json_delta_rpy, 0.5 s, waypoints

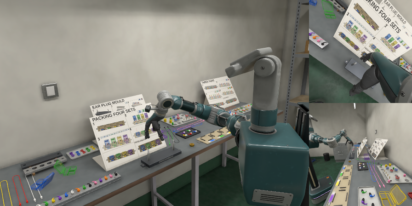R 502 -313 172, -14 14 -98, 84 -52 -19, 96, tips 15 -12 123, 23 106 124, 6 106 125, -10 40 66, -21 39 59. Base. Camera 193 727 668, 27 -92 -27, -96 -26 -5

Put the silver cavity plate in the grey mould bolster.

{"arm": {"position": {"x": 11.8, "y": 21.3, "z": -25.3}, "rotation": {"roll": -4.9, "pitch": -3.4, "yaw": -11.3}, "thumb": {"thumb_x": -0.1, "thumb_y": 0.3, "thumb_z": 0.1}, "index": {"index_x": -0.6, "index_y": 0.1, "index_z": 0.0}, "middle": {"middle_x": -0.7, "middle_y": 0.0, "middle_z": 0.0}, "ring": {"ring_x": -0.1, "ring_y": 0.2, "ring_z": -0.2}, "little": {"little_x": -0.2, "little_y": 0.1, "little_z": 0.1}}}
